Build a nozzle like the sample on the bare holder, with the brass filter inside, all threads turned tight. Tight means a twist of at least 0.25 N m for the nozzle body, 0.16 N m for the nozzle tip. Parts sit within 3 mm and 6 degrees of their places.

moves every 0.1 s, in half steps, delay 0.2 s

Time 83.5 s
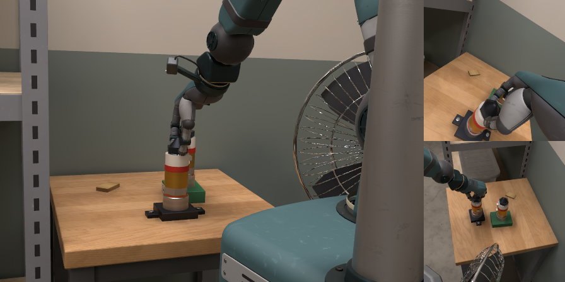C510 R484548494476597495478500598018t509525624i517570625m506544563e540437414

R507502501497518515500t515527491i502474491
R508502503498512510500t516526492i503476492
Rt517525492
Ri502477493
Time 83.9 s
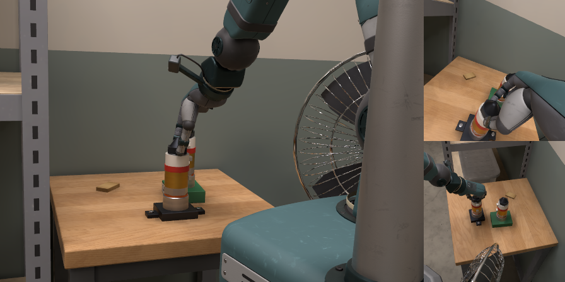C510 R484548493466594496489500599018t509525624i516570625m506545562e540437414

Rt517525492i502476492
Rt517527492i502475492
hold
Rt518527491
hold
R506502503499504503500
R506502503499510507500
R508502503499514512500
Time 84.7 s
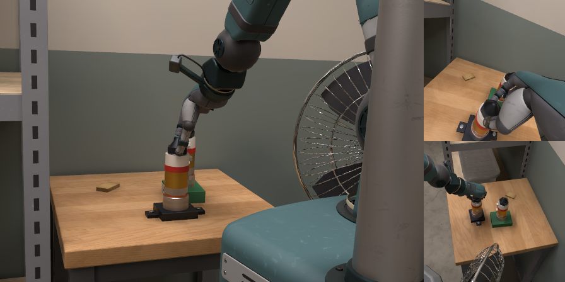C510 R484548493465593497491500600019t510525624i515571625m506545562e540437414

R508502503498516514500
R509502504498516514500
R509502504
hold
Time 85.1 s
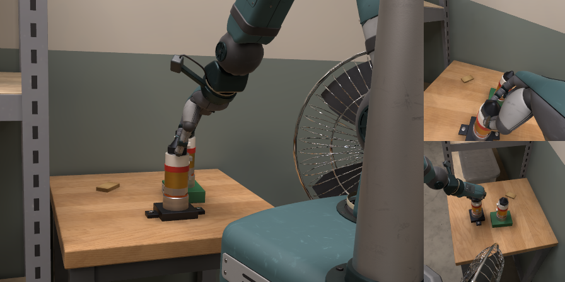C510 R484548493457590500498500600019t509525623i515571626m506545562e540437413

hold
Rt510513498i500486497
R507500505t499500500i500499500
Rt500498500i500502500
R507498505t501496500i500504500
R507488505500498496500t504489500i500510499m500499503
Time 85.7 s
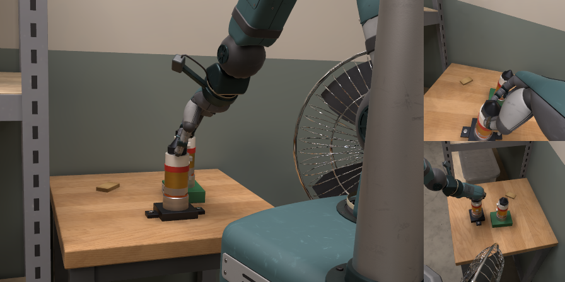C510 R484548493455589501501500600021t507524623i515573626m506545562e540437413

R505474504501492488500t506478500i500520499m500499506
R505460502500484482500t505483500i500513499
R511452503502480478500t504491501i500506500m500500506
R528456506503480476500t502499500m500500506
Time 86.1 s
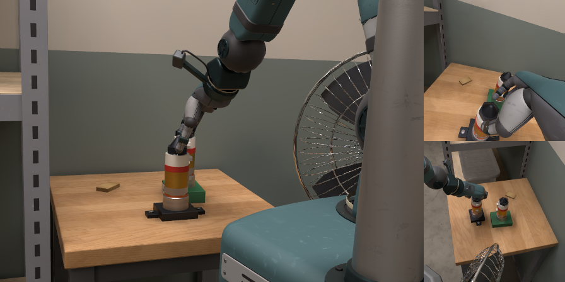C510 R485545494458591499498500600037t511512624i515584626m506544565e541436412

R546466510503482476500m500499505
R560478512503486476500i500499500
R567488512502488478500
R572492512502490478500
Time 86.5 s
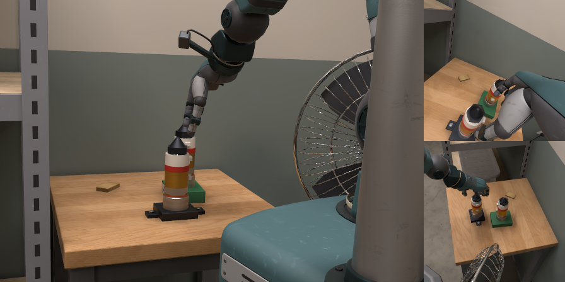C510 R491537495474597497485499599048t515504624i515590625m506544573e545434406

R573492514505490479500
R570492513506490481500
R562494511504490482500
R548496509502494487500
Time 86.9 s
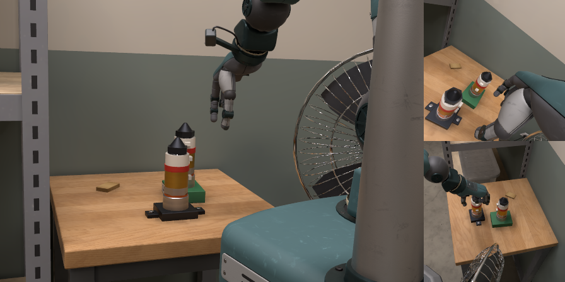C510 R506534497490599498477500597047t515504624i515589625m506543574e548434403

R533498508503496492500
hold
R507500501
hold
